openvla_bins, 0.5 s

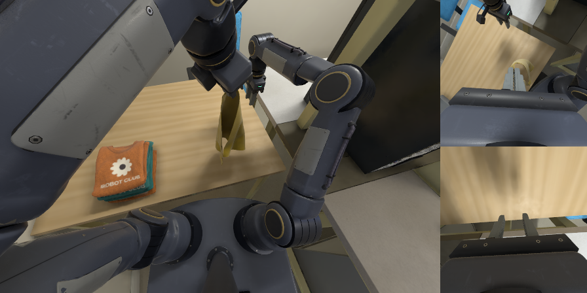R 138 -221 685, -1 53 85, -26 -82 51, 38. L 19 -131 332, 22 8 97, 65 73 -21, 2. Base. Head -5 58. Camera 585, 0 -53 -85

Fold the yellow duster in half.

128 127 130 128 128 128 89 134 132 130 126 130 125 0 128 128 128 128 128
